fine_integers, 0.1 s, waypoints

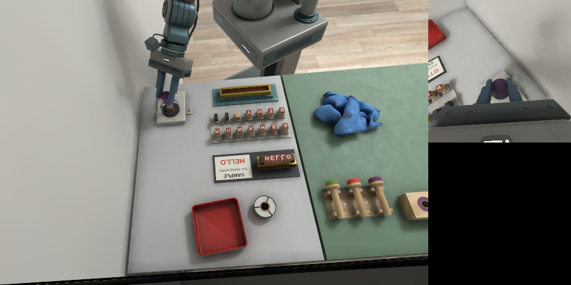R 530 254 87, 53 34 -78, 55 -84 0, 30. Base. Camera 599 735 660, -18 -43 -89, -87 49 -6
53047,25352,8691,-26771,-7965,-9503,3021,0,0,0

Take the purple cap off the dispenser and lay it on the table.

53145,25526,8691,-26734,-8072,-9447,1473,-11,0,-2
